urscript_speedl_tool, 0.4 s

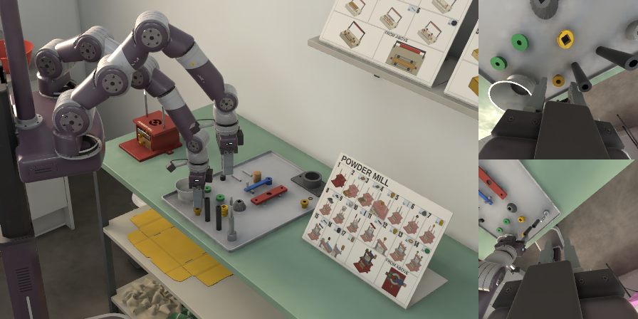R -32 1133 1805, 1 100 0, 17 0 -99, 23. L -128 1374 1992, 0 100 1, -9 1 -100, 44. Base. Camera 2276, 0 52 85, 100 0 0

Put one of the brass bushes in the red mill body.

speedl(in_tool([0.000, 0.000, 0.000, 0.00, 0.00, 0.00]), a=5) # right
rq_move(191) # right
speedl(in_tool([0.001, 0.002, 0.006, 0.01, -0.02, 0.00]), a=5) # left
rq_move(137) # left
set_base([0.000, 0.000, 0.000])
